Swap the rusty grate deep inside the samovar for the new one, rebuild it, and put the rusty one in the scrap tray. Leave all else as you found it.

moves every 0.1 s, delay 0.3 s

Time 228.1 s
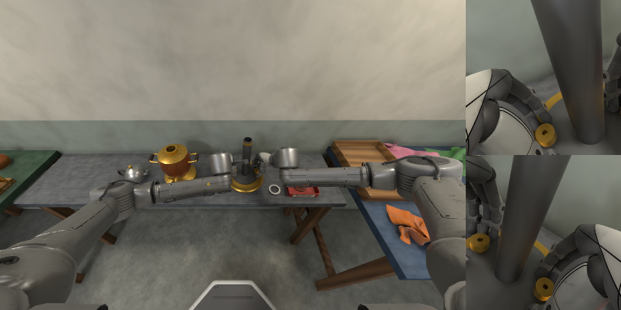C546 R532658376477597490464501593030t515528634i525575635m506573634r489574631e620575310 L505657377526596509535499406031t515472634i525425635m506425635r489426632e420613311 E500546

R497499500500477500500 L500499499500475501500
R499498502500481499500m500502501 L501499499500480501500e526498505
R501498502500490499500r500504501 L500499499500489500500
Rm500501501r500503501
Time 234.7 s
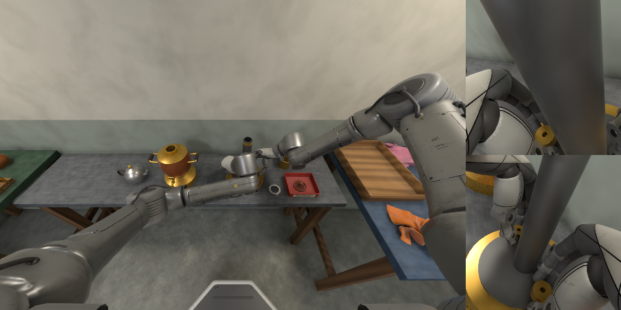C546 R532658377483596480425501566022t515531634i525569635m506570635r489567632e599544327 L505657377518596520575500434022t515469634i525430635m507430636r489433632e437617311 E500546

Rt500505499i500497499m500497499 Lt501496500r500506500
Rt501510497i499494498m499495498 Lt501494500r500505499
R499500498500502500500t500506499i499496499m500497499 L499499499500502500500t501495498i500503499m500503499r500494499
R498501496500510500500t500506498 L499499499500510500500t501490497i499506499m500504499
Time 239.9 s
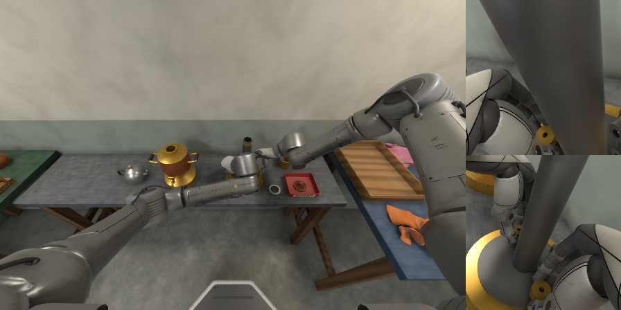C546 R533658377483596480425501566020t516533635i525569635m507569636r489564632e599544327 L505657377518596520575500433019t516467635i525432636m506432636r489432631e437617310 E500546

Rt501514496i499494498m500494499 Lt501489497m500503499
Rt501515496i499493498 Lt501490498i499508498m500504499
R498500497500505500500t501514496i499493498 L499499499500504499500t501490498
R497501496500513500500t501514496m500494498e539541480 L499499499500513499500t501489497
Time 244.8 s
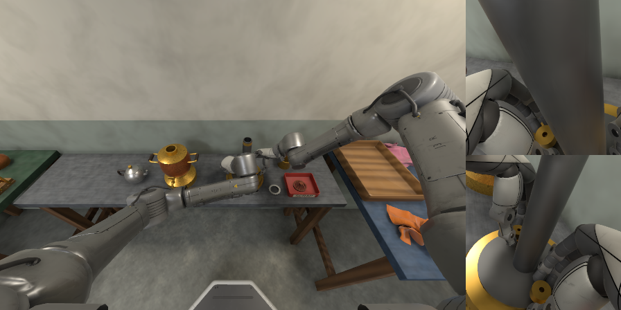C546 R532658377483596480425500566024t515530634i525570636m507570636r488572631e598544327 L505658377518596520575500434025t515470634i525429635m506428635r489428631e437617310 E500546

Ri500497499m500498499r500494500 Lt500502500m500505500r500504500
R500500498t501509497i499494498m500496498r500495500 Lt500496499i499504499m500500499r500505500
Rt501514495i499490497m500494498 Lt501491498i499507498m500501499
Rt501514495m500493498 Lt501492498
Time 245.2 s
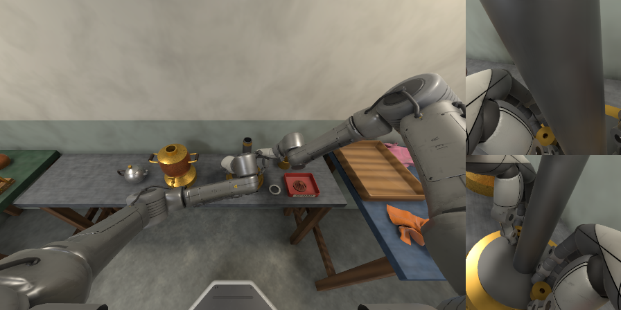C546 R532658377483596480425500566020t516533635i525567636m507569636r488565631e599544327 L505657377517596520575500434020t516468634i525431636m506432636r489433631e437617310 E500546

R499500498500502500500t500509498i499493498m500495499 L500499499500502500500t500492498m500503499
R498501496500509500500t500508498 L499499499500510500500t500491498i499507498
R499500495500517500500t500509498e551556470 L499499499500518500500t500491498i499508498m500504499r500501500e476493504
R502499495500522500500t501512497e547562466 L499499499500522500500t500490498
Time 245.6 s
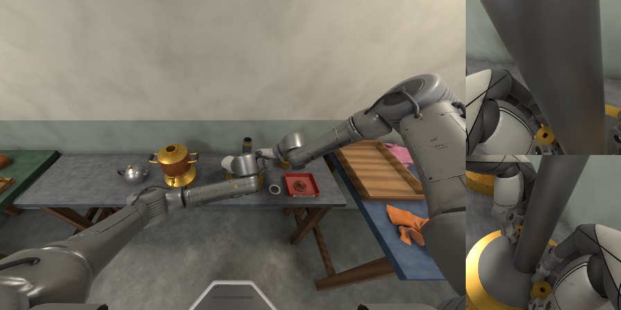C546 R532658377483596480425500566017t516534634i525566635m507568636r488561631e599544327 L505657377517596520575500433018t516466634i525432636m506432635r489437631e437617310 E500546

R502500496501523500500t501512496i499494498m499494497e530553471 L499499498500523500500t500489497i499510498m500504499
R501500497501524500500t501512496i499493497m499491496e519547475 L498499499500524499500t500489496i499510497
R500501496500535500500t500511496 L498500500499535499500t500488496i499511496m500505498
R500500495500550500500t500511497e500562476 L498500500499549500500t500487496e451470508
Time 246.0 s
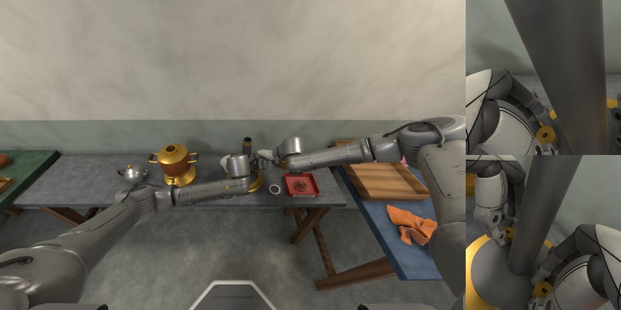C546 R532658376478596485446501584016t516536634i525565635m507570636r488561631e617566314 L505657377522596515552501415017t516465634i525432636m506432635r489438631e426614312 E500546

R500500495501560500500t500510497i498492498m500493498e484559485 L497500501499559500500t500487496
R499500495501562500500t500509497m500491497e467552497 L497500501499561499500t500488496i498510497
R499499495501553500500t500509497m499490497e461541504 L498499501499552498500t500488496
R499499496501542499500t500509497i498490497e463530507 L499499501500540498500t500489497m500506498
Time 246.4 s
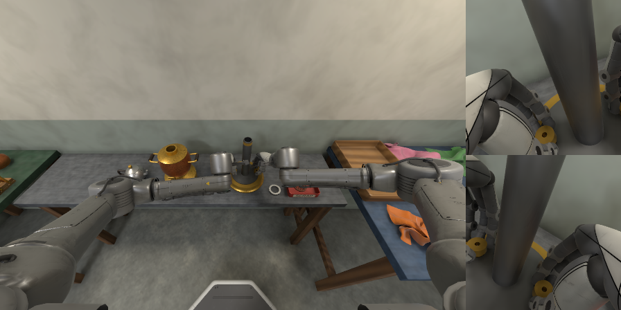C546 R532658376474597501506501600016t516537633i525566635m507571636r488561631e618588305 L505658377525597498492500400016t516465633i526433635m506432635r489438631e409602315 E500546

R500499496500534499500t500509497e465522508 L499499501500533499500t500489497
R500499496500531499500t500510497e466519507 L500499501500530500500t500488497
R500500496500521499500t500510497 L499498501500519500500t500488497m500505499
Rt500511497i499491497 L499498501500508500500t500488497
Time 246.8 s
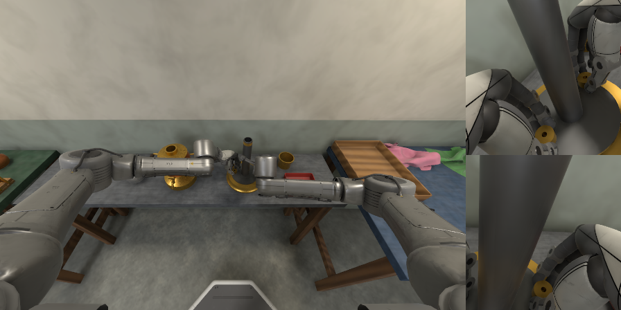C546 R532658376480596518564500576016t516536633i525566636m506570636r488561631e605602307 L505658377520596483434500425016t516465633i526433635m506432635r489438631e405581324 E500546

Rt500511497 Lt500487496
Rt500511497 Lt500488496
Rt500509497i499493497m500493497 L499499500500499501500t500490497i498508498m500504499
Rt500503499i499497499m500497499 L498499499t500496499i499503499m500501499
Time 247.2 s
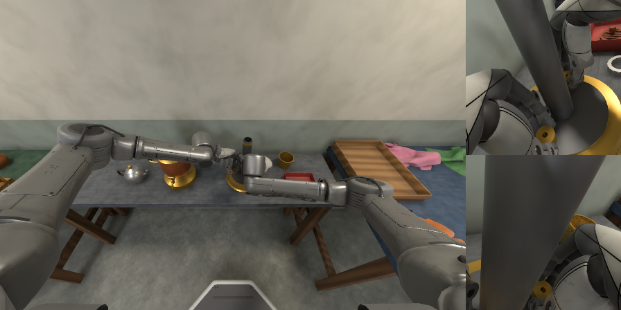C546 R532658377484596521577499563016t516536633i525566636m506569636r488561631e598605308 L505657377517596479422501438016t516465634i526433636m506432635r489438631e409571329 E500546

R500499495499499500500t500499500i499500500m500501500 L498499499500498501500t500501500i500500499m500499500
R500499495499498500500i500501500r500501500 L498499499i500500499r500499500
R500499496500496500500t500499500r500502500 L499499499500496500500t500502500i500500499r500498500
R500500498500486500500t500499500i500499500m500500499 L500500497500486500500m500499500e490529487
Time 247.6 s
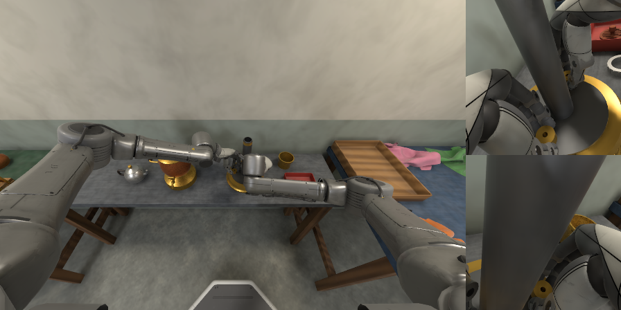C546 R532658377484596521577499563017t516535633i526566636m507570636r488561631e598605308 L505657377517596480422500437017t516465634i526432636m506431635r489438631e409571329 E500546

R500500499500474500500t500497500i499500500m500502500r500503500 L499500496500474500500t500503500i500499500m500498500r500497500
R500499499500467500500t499494500i499505499m500505499r500507500e533477495 L499500496500467500500t499505500i499495500m500494500r500493500
R500499499499460501500t499494501i498506499m500503500r500510500 L500500497500460500500i499495500r500490500
R501499501499450501500i499504498r500509500e538463495 L501500497501451500500m500496499
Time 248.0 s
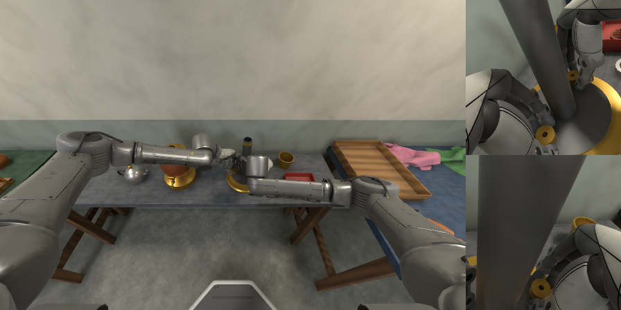C546 R532658376481597517564499577021t516533634i526570637m506571636r488564631e604602307 L505657377520596483435499424022t516467634i526430635m506429636r489436631e405581324 E500546

R502499502499442501500i499501499m500499500 L502500497501443500500i499499500m501500500
R501499501499439501500i500499500e521444511 L503499498501439500500i500501500m500502500e550549486
R500499501499446502500 L503499498501445500500i500501500
R499498502500460502500 L502499498501459501500m500501500
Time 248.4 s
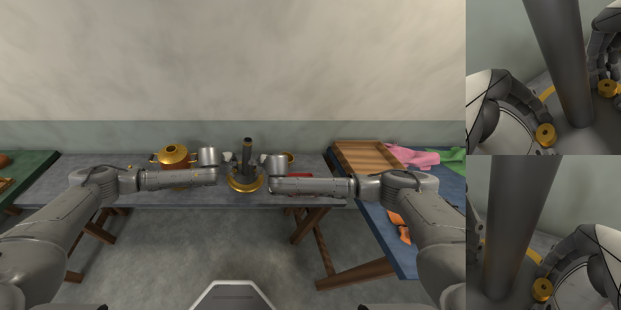C546 R532658376475597500503500600031t515527635i524575635m506573635r488574631e619588306 L505658377527596498495499400031t515472634i525425635m506424635r489426631e409604315 E500546

R497498501500471502500m501503502 L500499499501471501500e537513499
R496499500500476501500 L500499499501475501500t500501500
R496500499499477500500m501503501 L500499499500476501500
R499499501500480500500m500503501 L501499498500479501500
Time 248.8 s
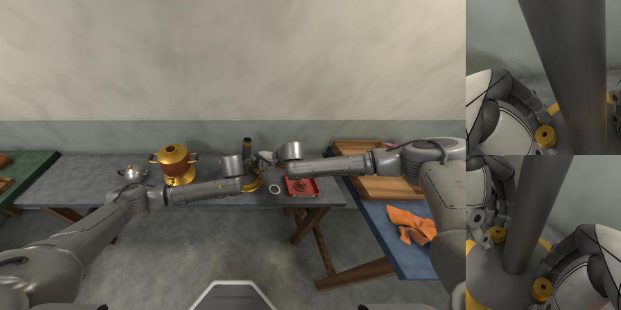C546 R532658376478597485445500583030t515527635i524574635m506572634r488574631e617566314 L505658377523596514554499416030t515472634i525426635m506426635r489426631e426615311 E500546

R501498502500489499500m500503501 L500500499500488501500
Rr500503501
R500500497499499499500m500499500
hold
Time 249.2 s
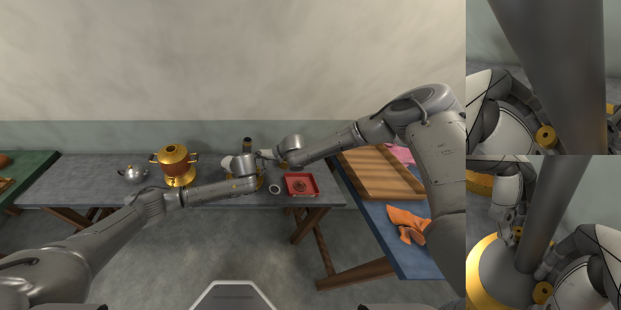C546 R532658377482596481425499566031t515527635i524574635m507575636r488574631e600545327 L505658377518596520575500433031t515473634i525426635m507426635r489426631e437618310 E500546

R499499498
hold
Rt501504500i500498500m500497500r500498500 Lt500499500i500502500m500502500r500502500
R498499499500501500500t501506500i500496500m500494500r500495500 L499499499500500499500t501496500i500505500m500505500r500504500
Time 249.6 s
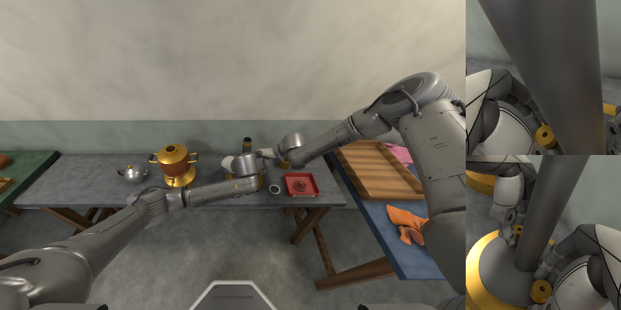C546 R532658377483596480425500566031t515527635i524574635m507574636r488575631e598543328 L505658377517596520575500434031t515473634i525426635m507426635r489426631e437618310 E500546

Rt501506500i500496500r500495500 Lr500504500
Rt501505500i500496500m500494500r500495500 Li500505500m500505500r500504500
Rt500500499i500496500m500494499r500495500 Lt500497500i500505500m500505500r500504500
Ri500496500m500499499r500495500 Li500501500m500500499r500504500
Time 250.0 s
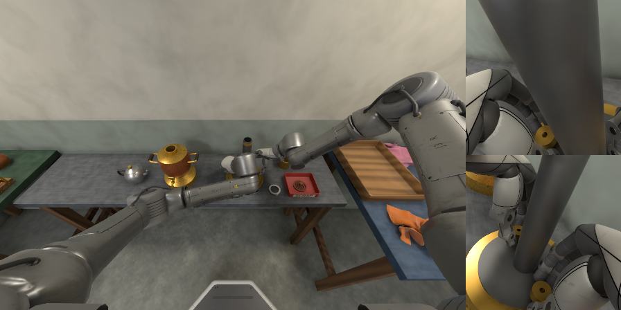C546 R532658377483596480425500566022t515532635i524571635m507569636r488571631e598544327 L505658377518596520575500434024t515470634i525430635m507430635r489429631e437618310 E500546

Ri500496500r500495500 Lt500497501i500499500m500499500r500504500
Ri500495500r500495500 Lt499500500i499503499m500502499r500505500
Rt500501500i500499500m500498500r500497500 Lt500494498i499507498m500504499r500505500
Rt500507499i500497499m499497499 Lt501489496i499510497m500506498
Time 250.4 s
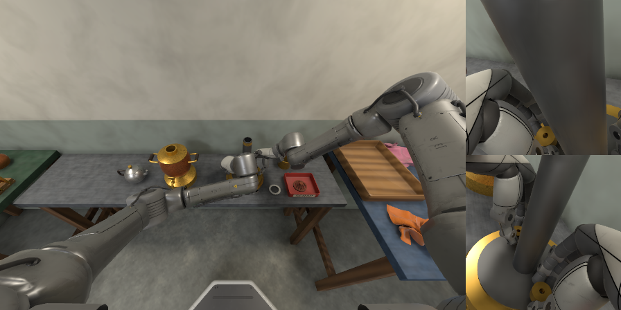C546 R532658377483596480425500566021t515531634i525567635m507568635r488565631e599544327 L505658377518596520575500434021t516468634i525431636m507431635r489434631e437618310 E500546

R499500498500503500500t501512497i499495497m499495498 L499499499500503500500t501486496i499510497m500506498e495496503
R498501496500510500500t501513496i499493497e537537482 L499499499500511500500t501487496e485494504
R499500496500518500500t501514497i499493498m500495499e553560469 L499499499500518500500t501487496
R502499496500522500500t501515496r500499500e545562466 L499498499500522500500t501488496
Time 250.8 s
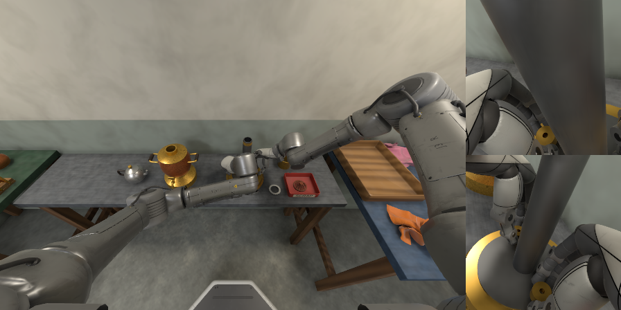C546 R532658377483596480426501567018t516532634i525565635m506567635r489562631e600545327 L505658377518596520574500433017t516466633i525433635m507432635r489439631e436617310 E500546

R502499497501524500500t501513496m500493498e528552472 L499499499500523499500t501488496i498510497
R501500497501525500500t500512496i499492497m500492497 L499499499500525499500t500488497
R500501496501537500500t500511496 L498499499500536499500t500488496e460482504
R500500495500551501500t500511497m500491497e498562477 L498499500500550500500t500488497
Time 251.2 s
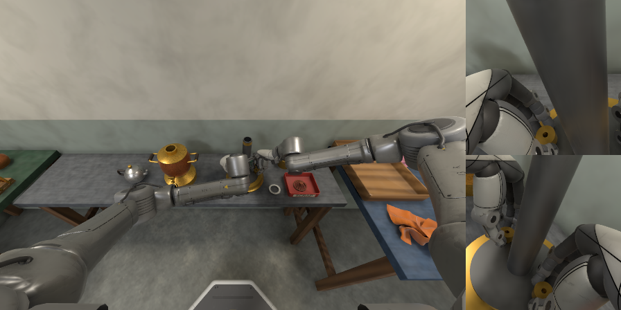C546 R532658376478597485447501585016t516535634i525565635m506569636r489561631e617567314 L505658377523596514552500415017t516466633i525433635m507432635r489439631e426614311 E500546

R499500495501560501500t500511497m500493498e482558487 L497499500500559499500t500489497
R498500495501561500500t500511497m499491497e465551499 L497499500499560499500t500489497
R498499495501552500500t500511496m499492497e461540505 L498499501499551499500t500489497
R499499496500541500500t500511496m499490496e462529507 L499499501500540499500t500490497i499512497m500507498
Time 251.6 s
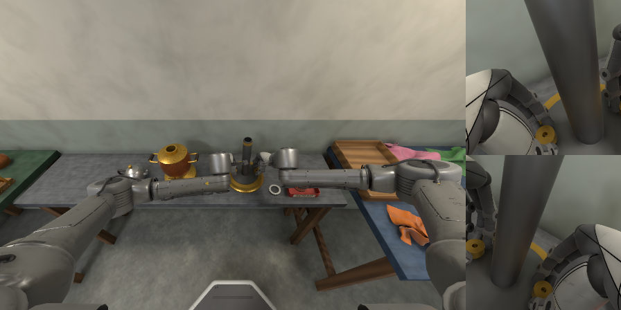C546 R532658376474596502509500600016t516536633i525565635m507570636r489561631e618589305 L505658377526597498490500400017t516465633i525432635m507432635r489439631e409602315 E500546

R499499496500534499500t500510496e464522507 L500499500500533499500t500490497
R499499496500530499500t500511497e466518507 L500499500500529499500t500489497
R499499496500519499500t500511497m500491497 L499498501500518500500t500489497
Rt499511497 Lt500489496
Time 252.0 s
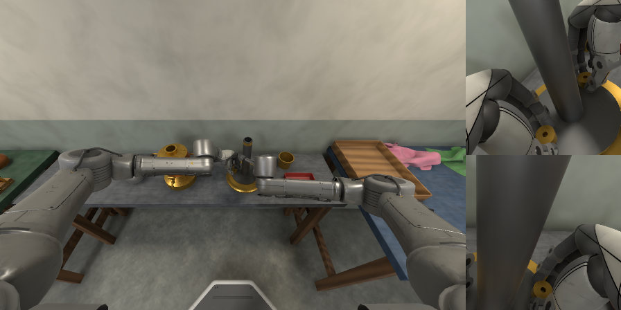C546 R532658376480596518566500575016t516535633i525565635m506569636r489561631e604602307 L505658377520596483434500425017t516465633i525432636m507432635r489439631e405581324 E500546

Rt500511497 Lt500488496m499505498
Rt499511497 Lt500488496
Rt500508498i499494498m499493498 Lt500491498i499508498m500504499
Rt500503499i500498499m500498499 L498499498t500497499i500503499m501501499
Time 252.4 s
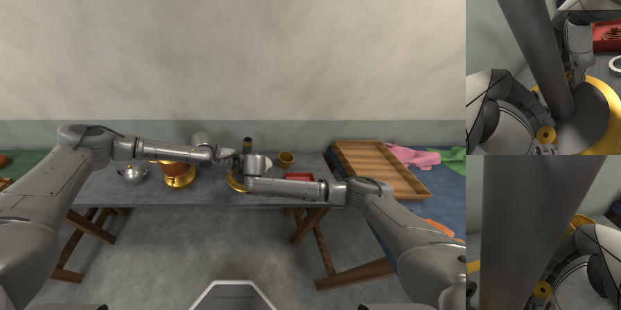C546 R532658377484596521578499563016t516535634i525565635m507569636r489561631e598605308 L505657377518596480423501437017t516466633i525433636m506433635r489439631e408571328 E500546

R499499496500499500500t500499500i500501500m500501500 L498499498500499500500t500501500i500499500m501500500
R499499496500498500500r500501500 L498499498500498500500m500499500r500499500
R499499497500495500500t500499500i499500500r500502500 L499499498500495500500t500502500r500498500
R499499498500484500500t500499500i499500500m500500499 L500500496499484501500i499500499m500500499
R500499499499472500500t499497500i499501499m500502499r500504500 L500500496499472501500t499503500i499498499m500498499r500496500e488550477
R501499499499466501500t499495500i500505499m500504499r500507500 L499500496500465500500t499504500i499494499m500495499r500493500
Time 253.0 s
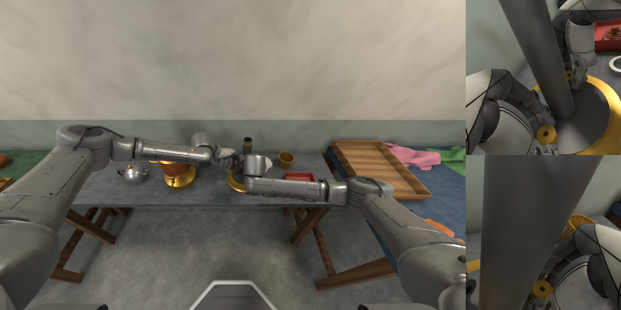C546 R532658376483596521576499564020t516534634i526568636m507571636r489561631e599604308 L504657377518596480424501435020t516467633i526430636m507430636r489439631e407573328 E500546

R500499500500458501500r500509500e537470494 L499500497501458500500r500490500
R500499501500448501500t499497500i499505500m500501500r500509500 L501500497501449500500i500498500r500491500
R501499501500441501500i499501500e532451502 L502500497501441500500t500501501e538554481
R501499501499439501500 L503500498500438500500t500501501m500501500
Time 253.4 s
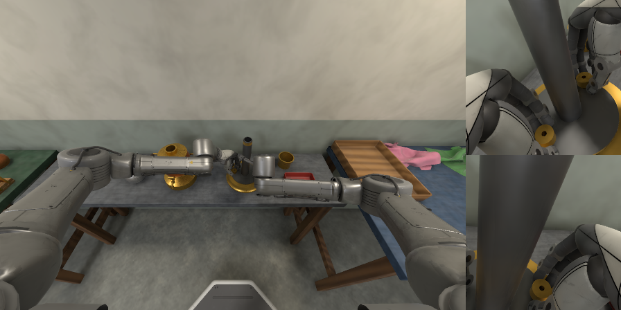C546 R532658376477597512547500588027t515530634i525572635m507574635r488567631e612596306 L504657377524596487454500411028t515470633i525426635m507426635r489433631e404593318 E500546

R501499502499448502500t500499501i500499501m500501501 L503499498501447500500i500501500
R500498502500463502500 L501500498501462501500e544520497
R498498501500473501500 L500499499501473501500
R496499500499476500500m499503502 L500498499500476501500
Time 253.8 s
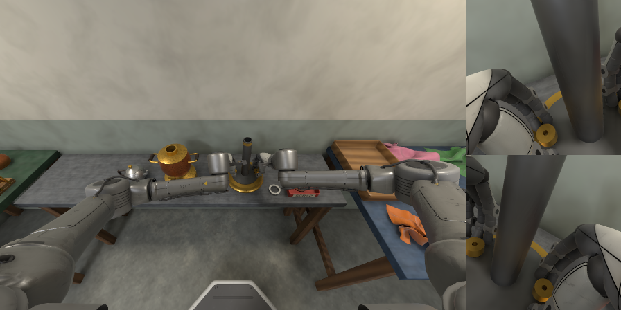C546 R532658377477597492469501595029t515528634i525574635m507572634r488574631e620575310 L505658377527596508532499405030t515472634i525426635m507425635r489425631e420613312 E500546

R496500500499477501500 L500499499500477501500
R499499501500481500500 L500500499500480501500
R501498501500490499500m500504502 L499500499500488501500
Rr500503501 L499499499
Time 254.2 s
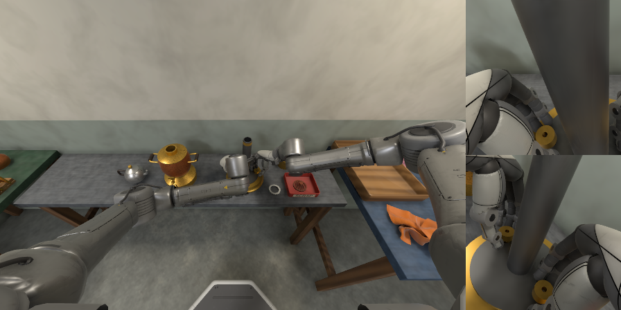C546 R531658377480596482434500575030t515528635i525574636m506572635r488573631e608553322 L505657377521596517566499425030t515472634i525426635m507426635r489425631e433617310 E500546

Rm501501500r500501500
hold
R499500498m501500499 L500499499
Rt500503499i500497499m500497499r500499500 Lt500498500i500501500
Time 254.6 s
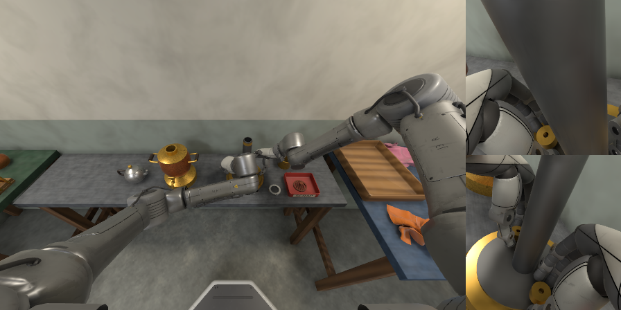C546 R532658377482596480425500566031t515528635i525574636m506575636r488575631e599544327 L505658377518596520576500435030t515472634i525426635m507426635r489425631e438618310 E500546

Rt501506500i500494500m500494500r500496500 Lt501495500i500504500m500504500r500504500
R500499498i500494500m500495500r500495500 L500499499500501499500t501495500i500505500
Ri500495500m500495500r500495500 Lt501495500i500505500m500504500r500504500
Rt500499500i500494500m500494500r500495500 Lt501495500i500505500m500504500r500504500
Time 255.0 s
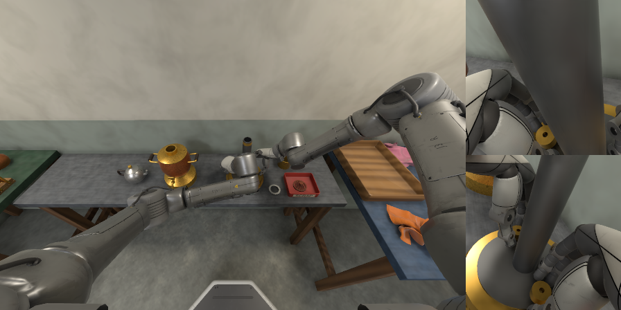C546 R532658377483596480425500566028t515529634i525572635m507574635r488574631e598544327 L505658377517596520576500435029t515471634i525427635m507426635r489425631e438618310 E500546

Ri500499500r500495500 L499499500i500501500m500502500r500504500
Rt501508498i500496499m500498499r500494500 Lt500497499i500502499m499500500r500506500
Rt502516496i499492497m499497498 Lt501489497i499506498m499502499
Rt502519494i499490496m499496497 Lt502482494i499509497m500504498
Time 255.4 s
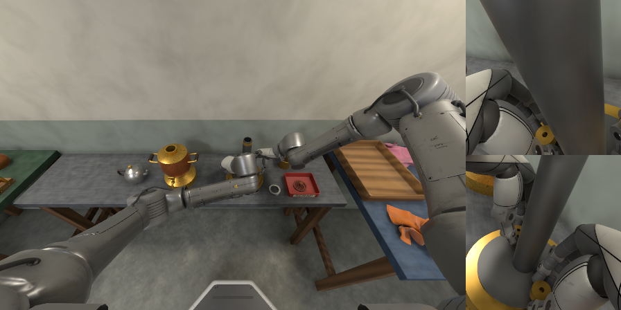C546 R532658377483596480425500566020t515532635i525568636m507569636r489569631e599544327 L505658377518596520575499434020t516467635i525431636m507430635r489430631e437618310 E500546

Rt501517495m500494497 Lt502480493i498510497m500505498
R499500498500501500500t501517495i498489496m500493497r500499500 L499499499500501500500t501485495i499508498
R497501497500507500500t501516495 L499499499500507500500t501486496r500501500e490495504
R498500496500515500500t501516495r500499500e549552473 L498499499500515500500t501485495i499510497
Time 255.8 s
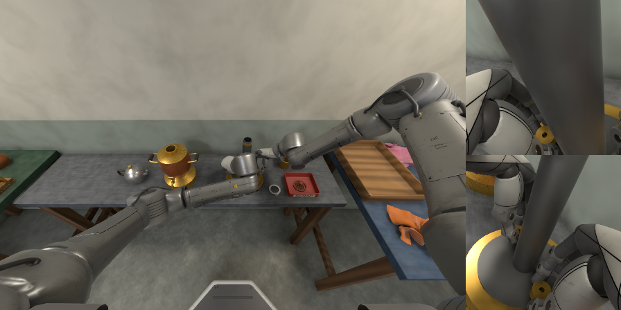C546 R532658377483596480425500566017t516534634i525567636m506568636r489563631e599544327 L505658377518596520575499434017t516465634i525432635m506431635r489436631e437618310 E500546

R501499496500521500500t501519494e550563466 L498499499500521500500t501486496i499509498
R502499497501523500500t501520494i499490497m500493498e535556469 L498499499500523500500t501484495i499509497
R501500497501523500500t501518494 L498499498500523500500t501482494i498510497m500506498
R500500496500529500500t501518494m500491497 L497499499500529499500t501481493i498511496
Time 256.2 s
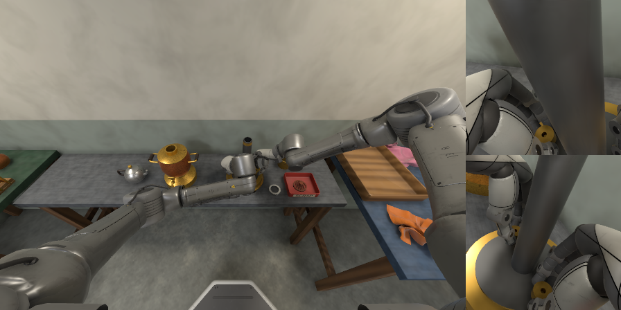C546 R532658377480596482435501576016t516535634i524565635m506568635r489562631e614560318 L505658377521596517565500424017t516464634i525433635m506431635r489437631e430616311 E500546

R499500495500544500500t500517494e505558475 L497500501500544499500t501482494e453476505
R499500495501556500500t500517494i498488496e490561481 L496499501500556499500t501482494
R498500495501562501500t500517495m499492498e473556492 L497499501500561500500t501482494
R498500496501557501500t500516494m499490496e463546502 L497499501500557499500t501482494
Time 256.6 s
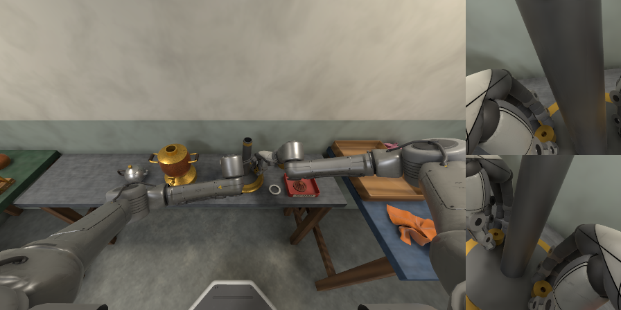C546 R532658376476597491468501595016t516536634i525566636m507570636r489562631e620580307 L505658377525596508532500405016t516464634i525433635m506430635r489437631e416610312 E500546

R498500496501545500500t500517494e462534506 L498499502500545499500t500482494
R499499497500536499500t500517494e465525507 L499499502500536499500t500483494i498513496
R499499497500532499500t500517494 L500499501499532499500t500483494
R500499497500525499500t500517494 L500498501500525499500t500483494m501504499
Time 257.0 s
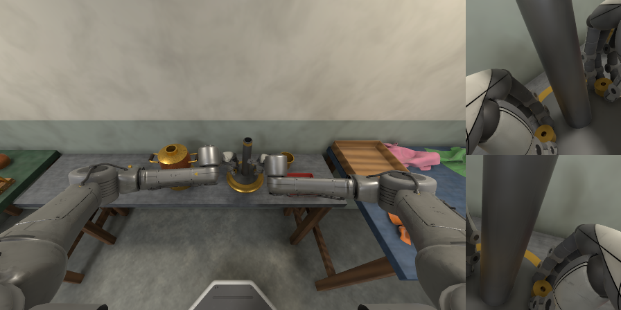C546 R532658377475596510538500592016t516536634i525566636m507570636r489562631e613596305 L505658377524597490461500408016t516464634i525432635m506431634r489437631e405594318 E500546

R500499497500514499500t500517494 L500497501500513499500t499486495i499511497m501503500
Rt500517494m500491497 Lt500484494i499512496
Rt500518494 Lt500483494i498513496
Rt500517494 L501498499t500482494
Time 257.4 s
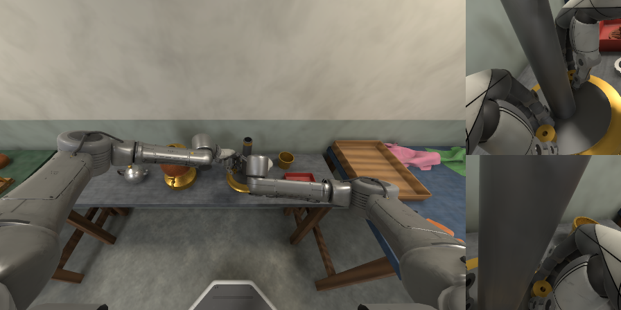C546 R532658377482596520575500567016t516536634i525566636m507569635r489562631e600605307 L505658377518596480425500434015t516464634i525432635m506433634r489437631e408574328 E500546

R500499497t500510497i499493498m499495498 Lt500483494
R500499497500499500500t500501500i500499500m500499500 Lt499482494
R499499496t500499500i500501500m500501500r500501500 Lt499482494
R499499497500498501500 Lt499482494
R500500498499489501500t500499499i499500499m500500499r500502500e512491500 Lt499482494
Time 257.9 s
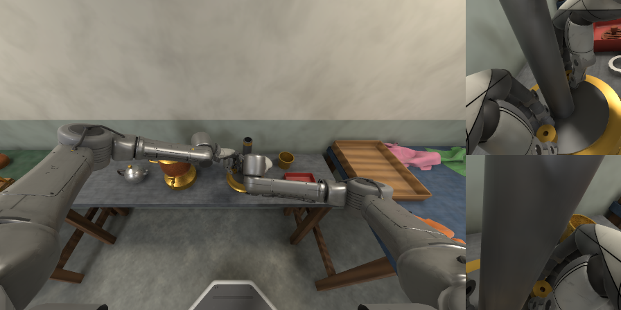C546 R532658377484596521577499563016t516536634i525566636m507569636r489562631e598606308 L505658377518596479423501437015t516464634i525432636m506433634r489437631e409571329 E500546

R501500499499471500500t500498500i499500499m500500499r500502500 Lt499482494
R502499499500456500500t499495500i499503499m500504499r500505500e543469494 Lt499482494
R502499500500450501500t499494501i500505500m499505500r500509500 Lt499482494
R501498501500449501500t499495500i500505499r500510500e538461496 Lt499482494
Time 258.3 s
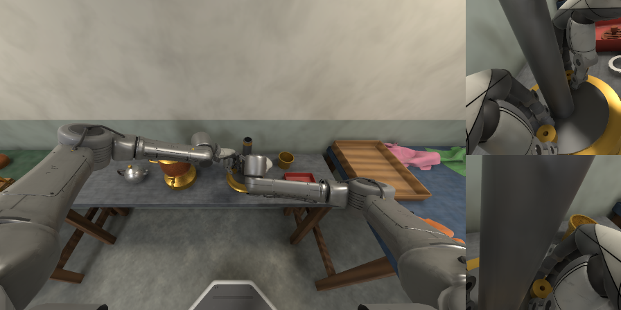C546 R532658376481597518570500572020t516534634i525570636m507571636r489563631e604602307 L505658378518596479423501437015t516464634i525432636m506433634r489437631e409571329 E500546

R500498502500449501500i500503500m499500500 Lt499482494
R500498502500458501500i499500500m500499500 Lt499482494
R500498501500476502500i500499500 Lt499482494
Lt499482494
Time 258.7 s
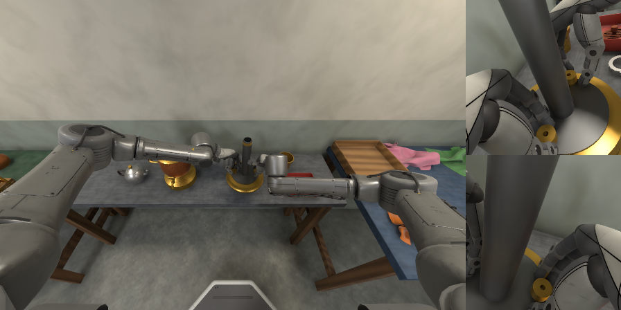C546 R532658376475597502509500600031t515528634i525575635m506575635r488573631e619587306 L504658378518596479423500437015t516464634i525432636m506433634r489437631e408571329 E500546

Lt498482494
Lt498482494i498513496
Rt500502500i500498500m500498500r500497500 Lt498482494
R500498500500501500500t501504500i500497500m500496500r500495500 Lt498482494
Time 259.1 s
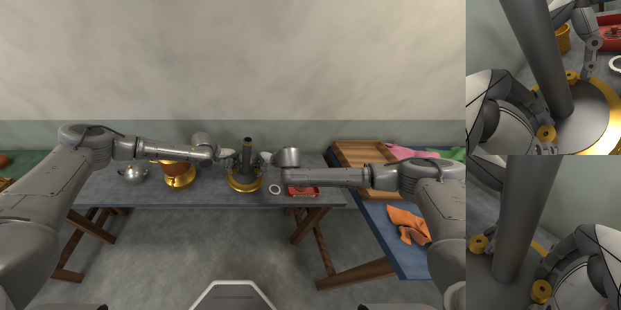C546 R532658377474597495479500598031t515528634i525574635m506574635r488575631e621582306 L505658378518596479423500437015t516464634i525432636m506433634r489437631e409571329 E500546

Ri500497500m500496500 Lt498482494
Rt500503500i500497500m500496500r500495500 Lt498482494
R499499499t500503500i500497500m500496500r500495500 Lt498482494m501501500
Ri500497500m500496500r500495500 Lt498482494
Rt500503500i500496500m500501500r500495500 Lt498482494
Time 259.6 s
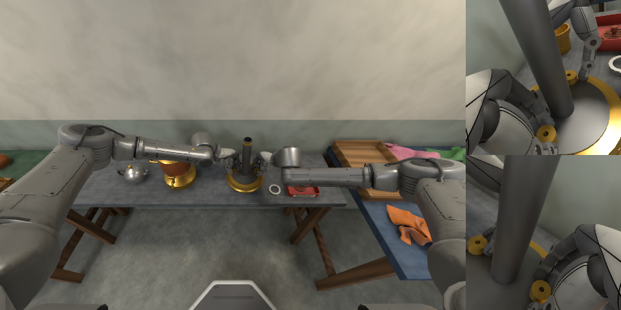C546 R533658377474596495480500598024t515531634i525571635m506570635r489570631e621582306 L505658378518596479423500437015t516464634i525432636m506433634r489437631e409571329 E500546

Rt500498500m500501500r500495500 Lt498482494
Rt500502500i500499500m500498500r500499500 Lt498482494
Rt501510497i499496498m500496499 Lt497482494
R499500498500509500500t501512497i499495498m500495499 Lt497482494
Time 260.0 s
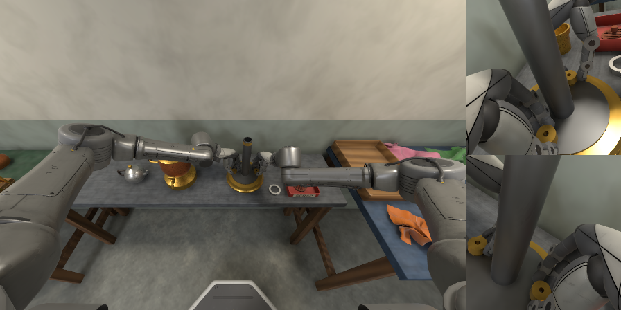C546 R532658377474596495480500598020t516533634i525569635m506568635r489564631e621582306 L504658378518596479423500437016t516464634i525432636m506433634r489437631e409571329 E500546

R499500496500528500500t500509498i499496499m500497499e490524496 Lt497482494
R498500495500544500500t500510498i499495499m500496499e480535498 Lt497482494
R497500496500551500500t500511497i499493498m500495498 Lt497482494
R497500497500552499500t501513496i499492497m500493497 Lt497482494i498514495
